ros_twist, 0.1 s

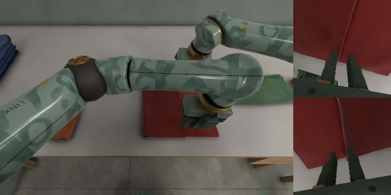R 587 -144 842, 19 15 -97, -3 99 15, 20. L 373 -131 842, 1 15 -99, 0 -99 -15, 19. Base. Head 0 54. Camera 201 0 1226, 58 0 -81, 0 -100 0

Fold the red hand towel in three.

right_twist: {linear: {x: -0.002, y: -0.042, z: 0.062}, angular: {x: -0.35, y: 0.00, z: -0.09}}
right_gripper: {position: 0.041}
left_twist: {linear: {x: 0.008, y: -0.061, z: 0.063}, angular: {x: -0.39, y: 0.00, z: 0.00}}
left_gripper: {position: 0.040}
cmd_vel: {linear: {x: 0.000, y: 0.000}, angular: {z: 0.00}}
head: {pan: 0.00, tilt: 0.00}
